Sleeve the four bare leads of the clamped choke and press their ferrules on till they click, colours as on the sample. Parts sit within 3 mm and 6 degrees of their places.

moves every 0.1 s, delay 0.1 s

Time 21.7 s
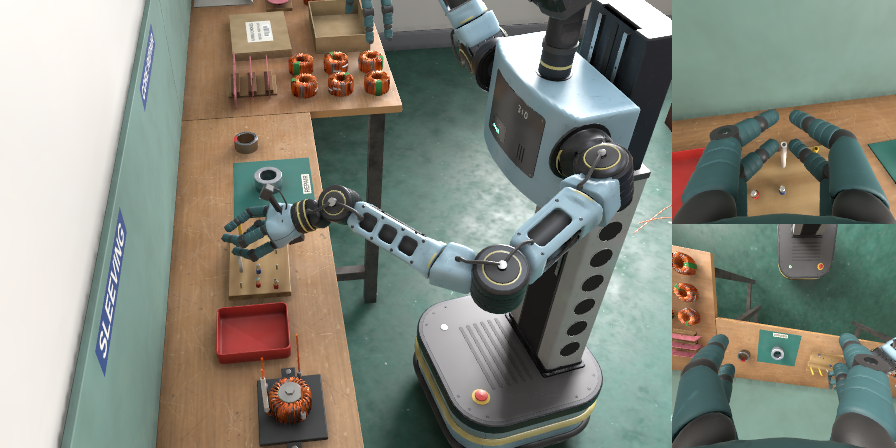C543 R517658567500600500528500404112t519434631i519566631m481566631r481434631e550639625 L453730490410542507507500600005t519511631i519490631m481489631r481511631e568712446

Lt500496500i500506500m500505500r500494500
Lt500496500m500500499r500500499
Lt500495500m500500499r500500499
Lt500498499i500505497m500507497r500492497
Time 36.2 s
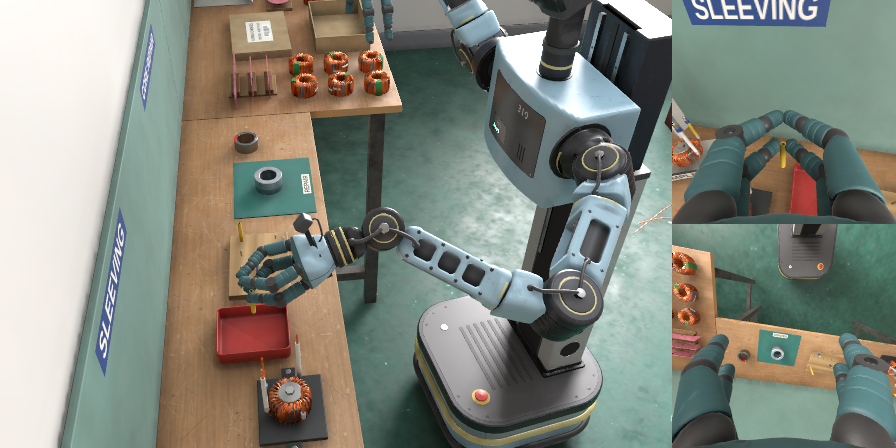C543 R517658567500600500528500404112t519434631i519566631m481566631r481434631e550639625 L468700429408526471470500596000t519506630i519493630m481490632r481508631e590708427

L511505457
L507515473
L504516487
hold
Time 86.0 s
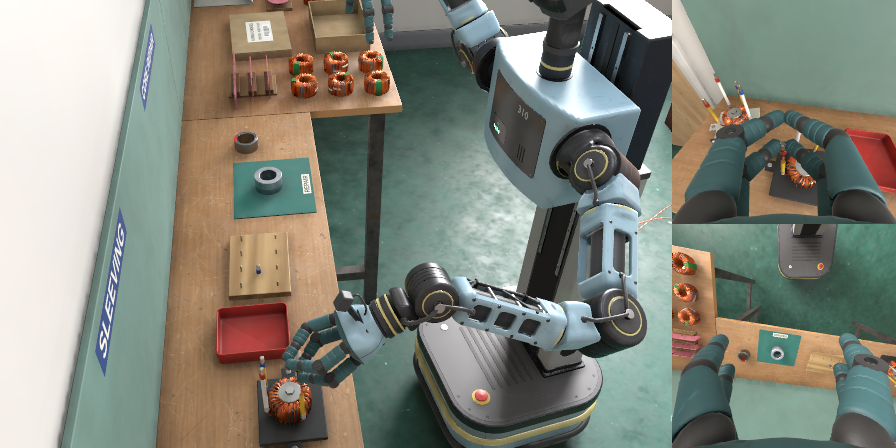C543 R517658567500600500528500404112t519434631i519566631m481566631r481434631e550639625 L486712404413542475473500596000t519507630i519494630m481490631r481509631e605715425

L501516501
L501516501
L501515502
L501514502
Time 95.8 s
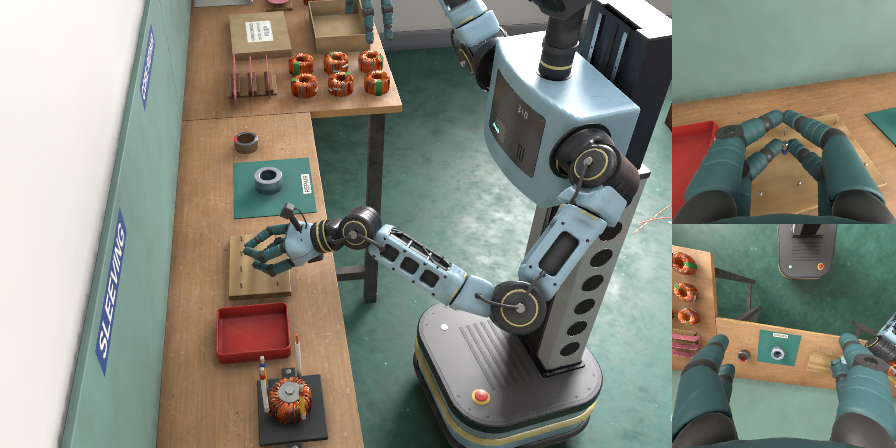C543 R517658567500600500528500404112t519434631i519566631m481566631r481434631e550639625 L462736486410542512513500599000t519505631i519492631m481492631r481511632e579734449

L519465449500490500500e515485474
L521467442500489500500t500498499e519486473
L522468440500489500500e521486474
L523469439500488500500e521485475
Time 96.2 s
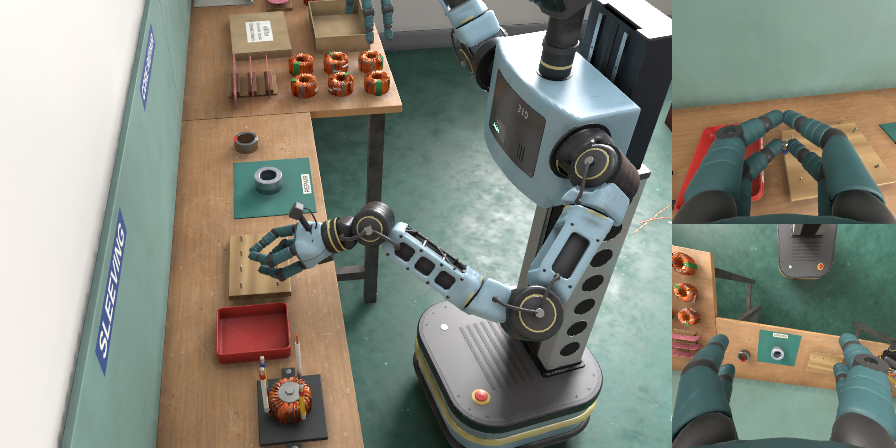C543 R517658567500600500528500404112t519434631i519566631m481566631r481434631e550639625 L468725470409542503503500600000t519505631i519492631m481492631r481511632e584729441

L523469439500488500500
L523469439500488500500
L522469439500488500500
L522469439499488500500
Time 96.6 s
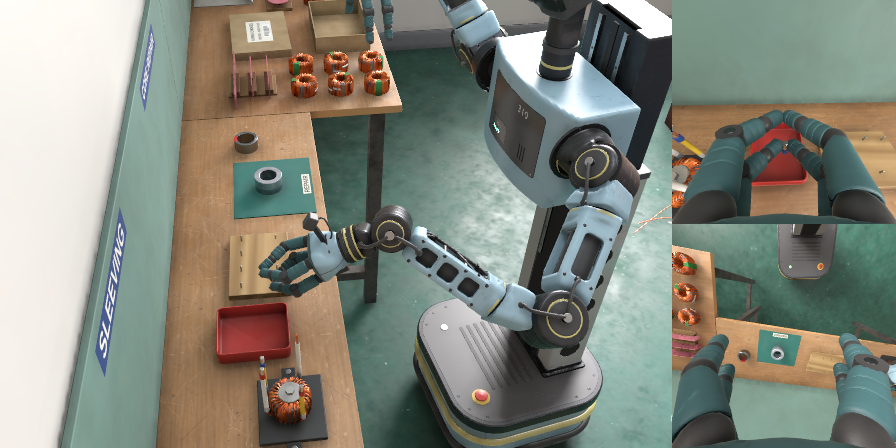C543 R517658567500600500528500404112t519434631i519566631m481566631r481434631e550639625 L475716450410542492491499600000t519505631i519492631m481492631r481511632e591725434

L522468439499488500500
L522469440499488500500e517481484
L521471443500488500500e516482486
L517482454500490500500
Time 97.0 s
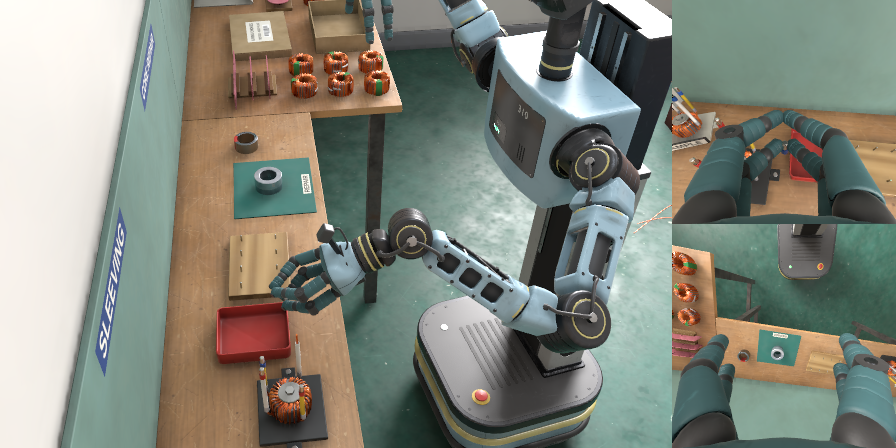C543 R517658567500600500528500404112t519434631i519566631m481566631r481434631e550639625 L481707431411542480478500598000t519505631i519492631m481492631r481511632e596719429

L513493468
L508501483t500498499
L504502492
hold
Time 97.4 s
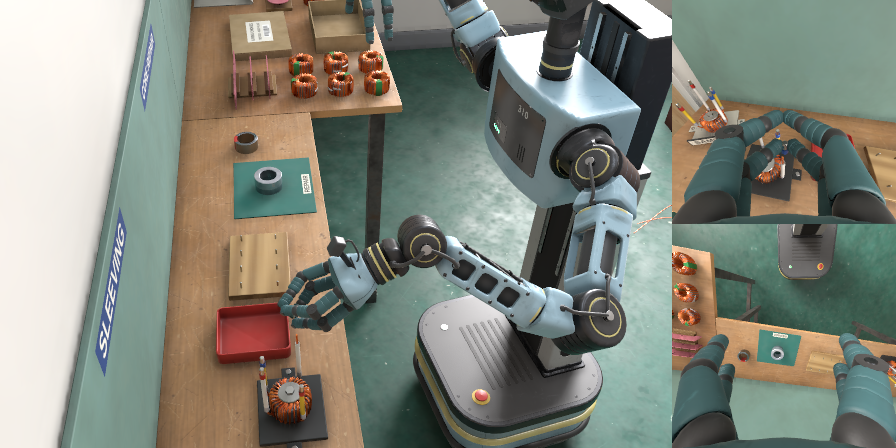C543 R517658567500600500528500404112t519434631i519566631m481566631r481434631e550639625 L484706423413542476473500596000t519505631i519492631m481492631r481511632e599718427

hold
Li500503499
hold
hold
hold
L501499502i500503498
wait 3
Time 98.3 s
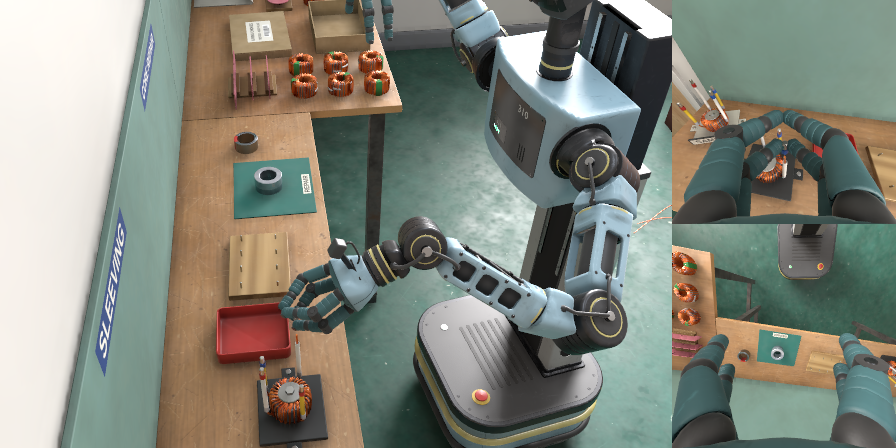C543 R517658567500600500528500404112t519434631i519566631m481566631r481434631e550639625 L484706423413542476473500596000t519505631i519492630m481492631r481511632e599718427

Li500503499
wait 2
L501506501500499501500
L501512501
L501516501
L501516501
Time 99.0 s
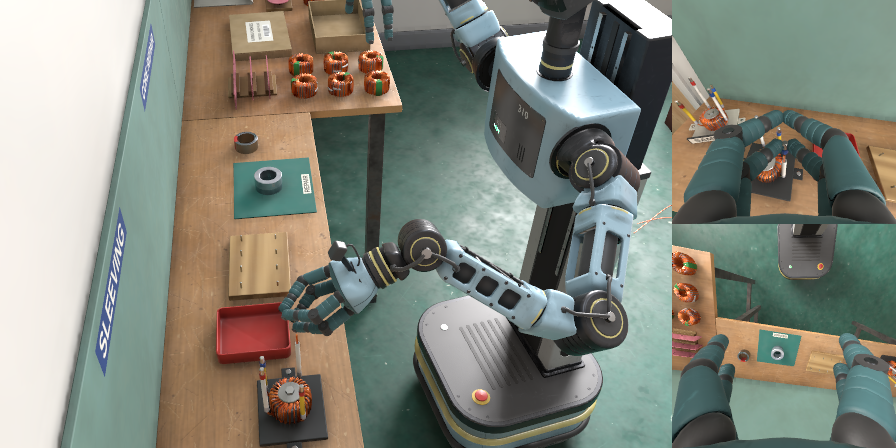C543 R517658567500600500528500404112t519434631i519566631m481566631r481434631e550639625 L484708423413542475472499596000t519505631i519492630m481492631r481511632e600719427

L501515501
L501514501
L501513501
L501512501m500506498
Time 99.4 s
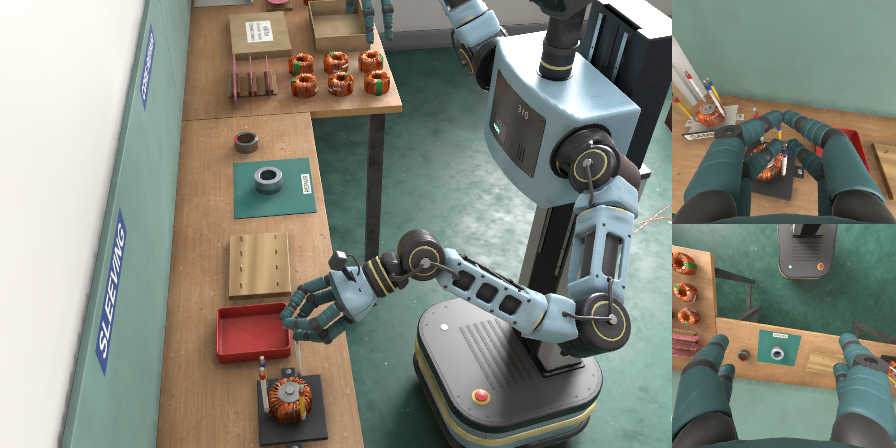C543 R517658567500600500528500404112t519434631i519566631m481566631r481434631e550639625 L484713423413542475472500596000t519505631i519492630m481492631r481511632e602720427

L501508501t500501499i500501499m500503498r500496498
Lt500506500i500496500m500497499r500501499
Lt500510501i500493501m500494500r500504500
Lt500508501m500494500r500505500
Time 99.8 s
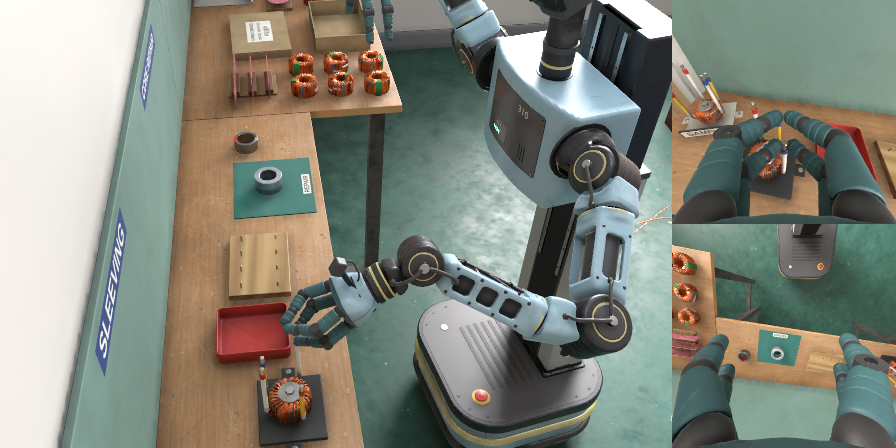C543 R517658567500600500528500404112t519434631i519566631m481566631r481434631e550639625 L484715423413542475472499596008t519513631i519488631m481488631r481513631e602721428

Lm500495500
Lm500498500r500502500
hold
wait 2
L500490501
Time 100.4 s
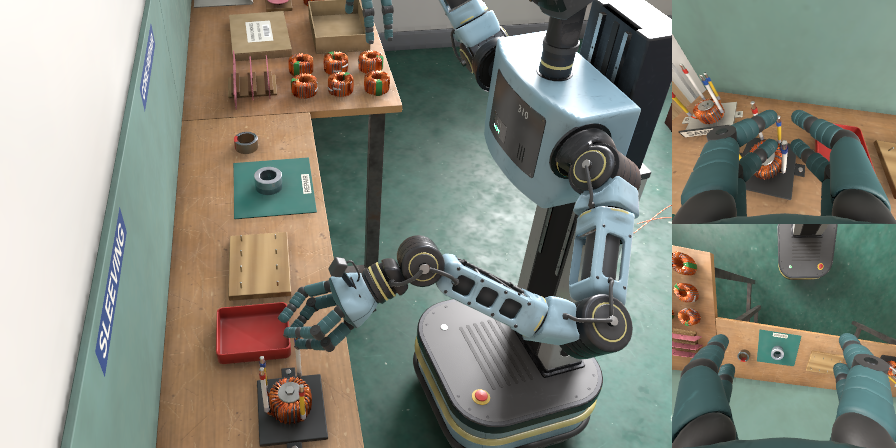C543 R517658567500600500528500404112t519434631i519566631m481566631r481434631e550639625 L484715423413542475472499596013t519515631i519485631m481485631r481515631e602721428

L500483503
L498483509
L496489514
L496500514
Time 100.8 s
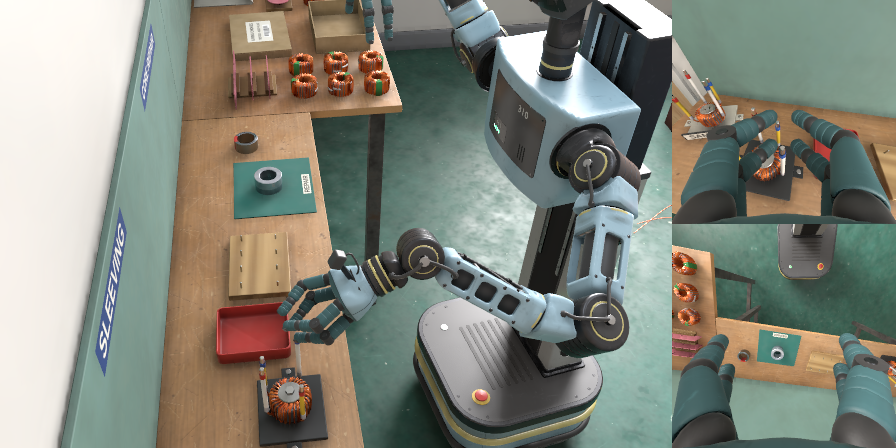C543 R517658567500600500528500404112t519434631i519566631m481566631r481434631e550639625 L483711425413542475472499596013t519515631i519485631m481485631r481515631e600721428

L497507509
L499513504e501502501
L499517501
L499521500500500499500
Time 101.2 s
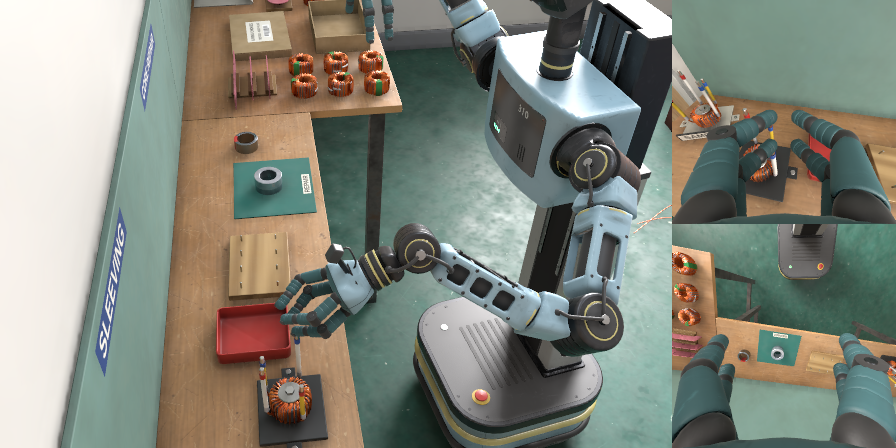C543 R518657567500600500528500404112t519434631i519566631m481566631r481434631e550639625 L483712427412541474472500596013t519515631i519485631m481485631r481515631e600721428

L497525499
L497526499
hold
hold
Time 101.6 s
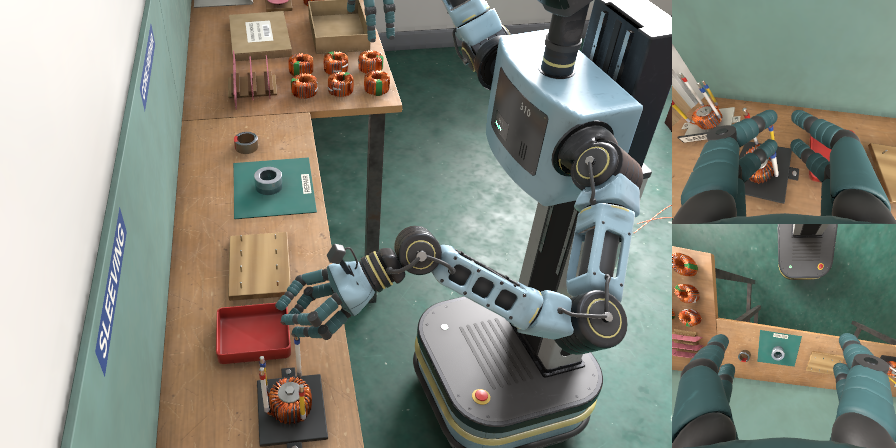C543 R518657568500600500528500404112t519434631i519566631m481566631r481434631e550639625 L483713427412539473472502596013t519515631i519485631m481485630r481515631e600722429

hold
L497504496500500500500
Lm500501502
L497504497501500500500
hold
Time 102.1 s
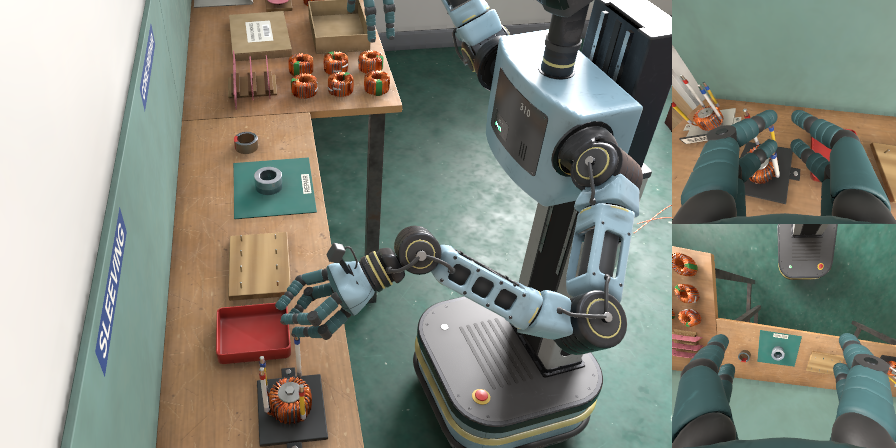C543 R517658567500600500528500404112t519434631i519566631m481566631r481434631e550639625 L482713427412539473472504596013t519515631i519485631m481486630r481515631e600722429

Lm500498502
L499504500
R500501500 L499503499
L500502499m500497501
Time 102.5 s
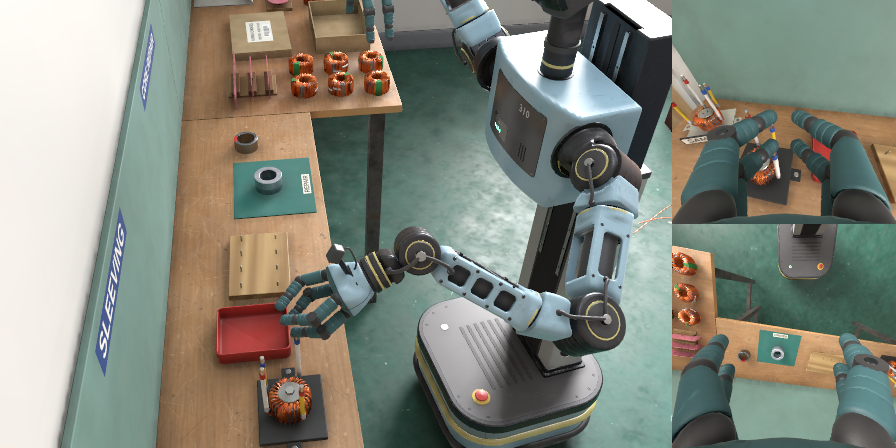C543 R517657567500600500528500404112t519434631i519566631m481566631r481434631e550639625 L483712426412539473472503596013t519515631i519485631m481486631r481515631e600722429

hold
L500501500
L500500500m500497501
L501499500m500497501
L501496500t500508500i500492500m500488501r500508500
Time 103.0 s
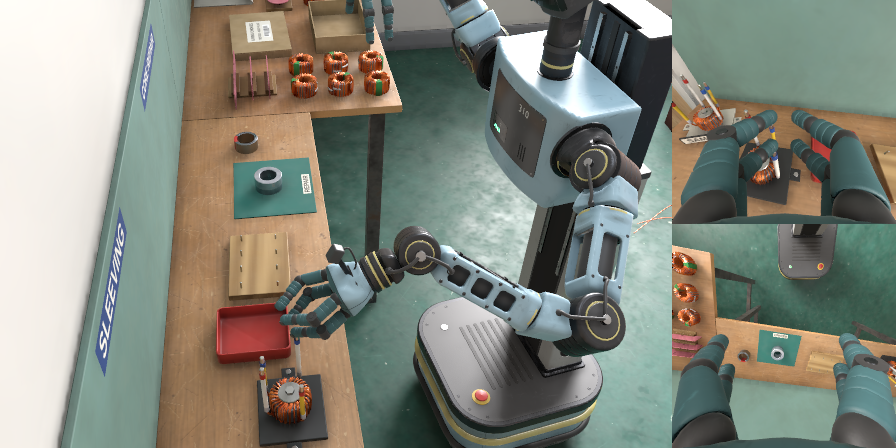C543 R517658567500600500528500404112t519434631i519566631m481566631r481434631e550639625 L482712427412539473472503596013t519515631i519485631m481486631r481515631e600721428

L501485500t500513500i500487500m500481500r500513500
L505474499i500488500m500480499
L519466496501502500500m500493499
L536470492501504500500m500501500e530479485
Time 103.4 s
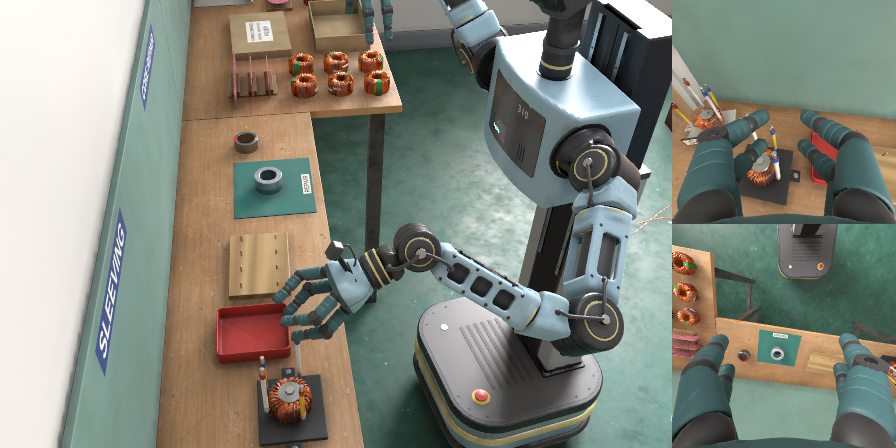C543 R517658567500600500528500404112t519434631i519566631m481566631r481434631e550639625 L483708426412539474472502596037t519527631i519474631m481468631r481526631e599719428

L553483487501507499500m500504500e560469479
L561496485501508499500m500503500e579456480
L554503488501507499500e578444485
L542503493500506499500e569412493
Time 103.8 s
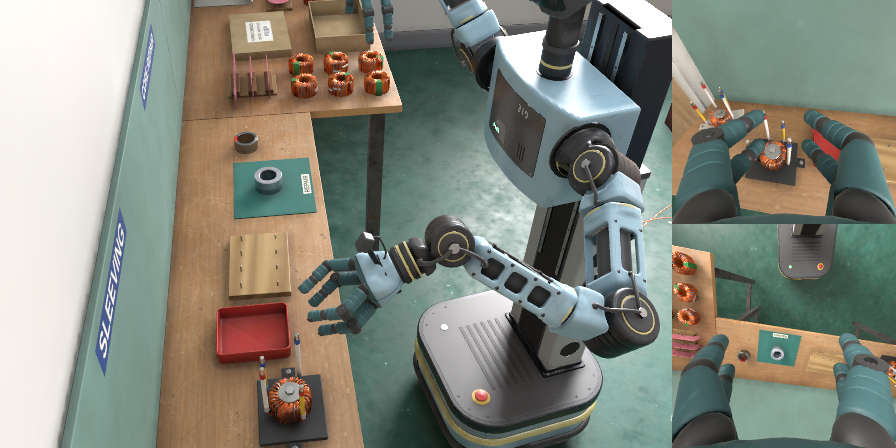C543 R517658567500600500528500404112t519434631i519566631m481566631r481434631e550639625 L498703421411540479478501597040t519528631i519472631m481471631r481528631e620708421

L531504499500506498500e551393504
L526504501500505498500e539397513
L528506500501505498500
L537510494502505498500
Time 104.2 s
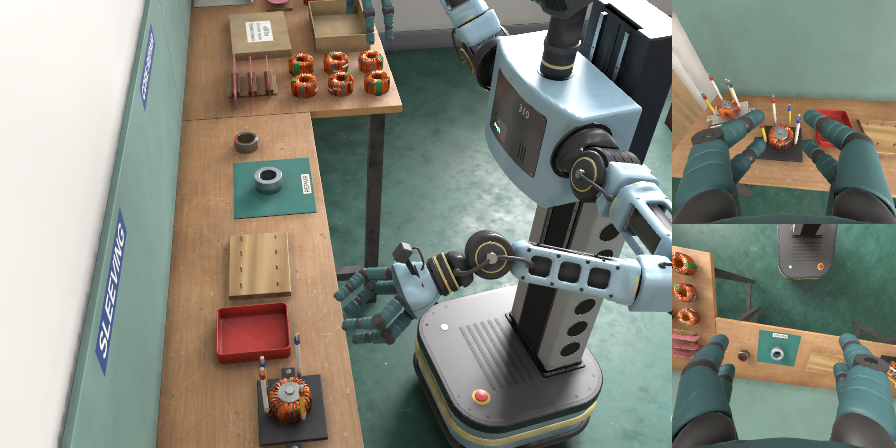C543 R517658567500600500528500404112t519434631i519566631m481566631r481434631e550639625 L508704420410541484483502599040t519528631i519472631m481471631r481528631e634679423

L547517489502506498500
L544523488502505499500
L533527491
L518522496
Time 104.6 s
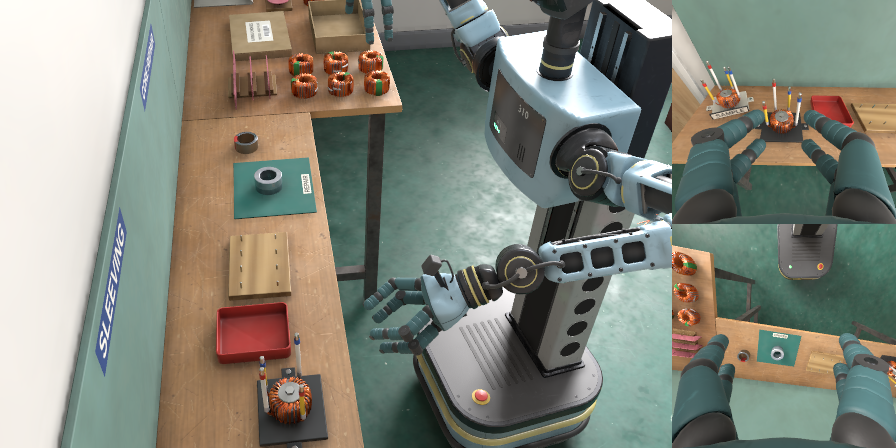C543 R517658567500600500528500404112t519434631i519566631m481566631r481434631e550639625 L520710418410542490489500599040t519528631i519472631m481471631r481528631e643664432

L507516500
hold
hold
L501500502
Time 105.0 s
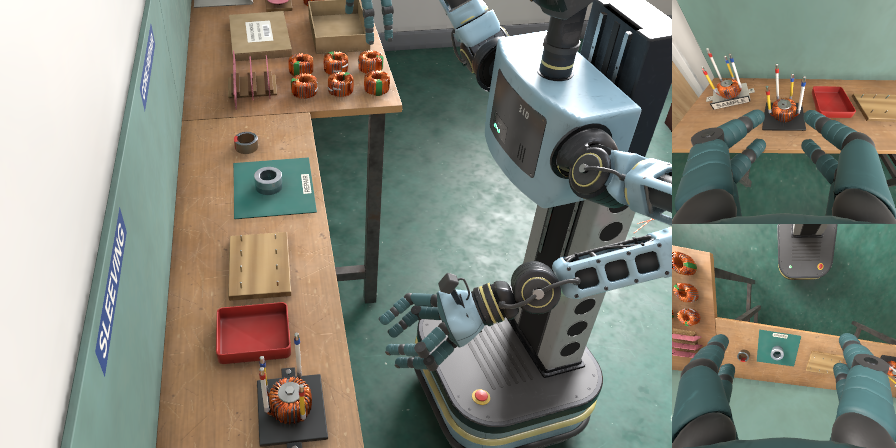C543 R517658566500600500528500404112t519434631i519566631m481566631r481434631e550639625 L523715417410542491490499599040t519528631i519472631m481471631r481528631e645668431

hold
hold
hold
hold
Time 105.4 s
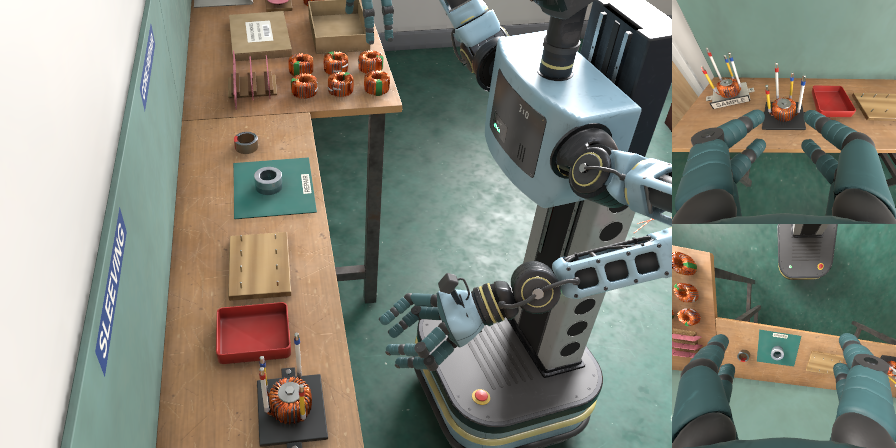C543 R517658566500600500528500404112t519434631i519566631m481566631r481434631e550639625 L523715417410543491490499599040t519528631i519472631m481471631r481528631e645667431

hold
hold
hold
hold
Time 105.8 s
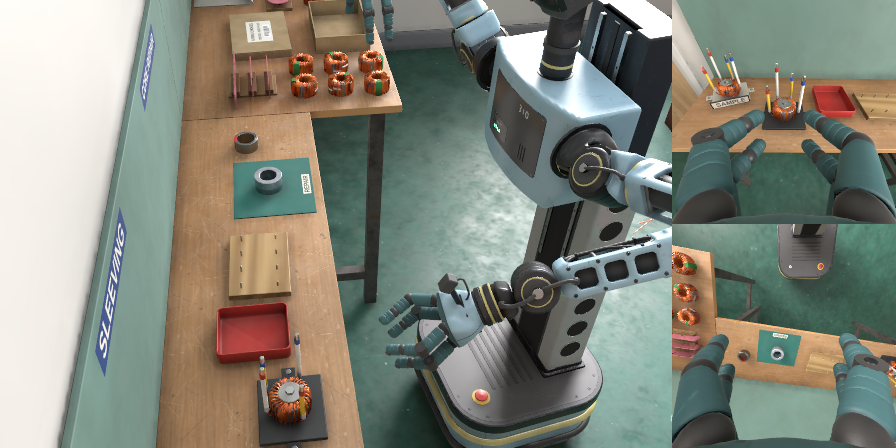C543 R517658566500600500528500404112t519434631i519566631m481566631r481434631e550639625 L523715417410543491490499599040t519528631i519472631m481471631r481528631e645667431

done
